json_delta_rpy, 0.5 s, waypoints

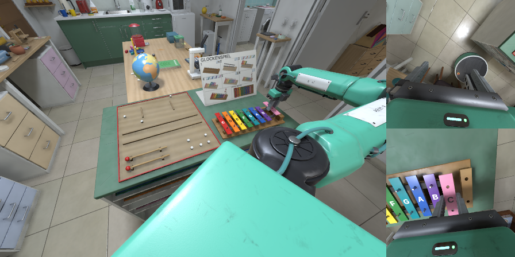R 197 -822 78, 0 0 -100, -48 -88 0, 27. L 442 445 319, 0 0 -100, 0 -100 0, 110. Base. Head -46 48. Camera 106 -58 581, 46 -48 -75, -72 -69 0

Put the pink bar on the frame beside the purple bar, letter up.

{"right": {"position": {"x": -0.6, "y": 0.6, "z": -5.4}, "grip": 0.16}, "left": {"position": {"x": 0.1, "y": 0.0, "z": 0.0}, "rotation": {"roll": 0.0, "pitch": -0.1, "yaw": 0.0}}}
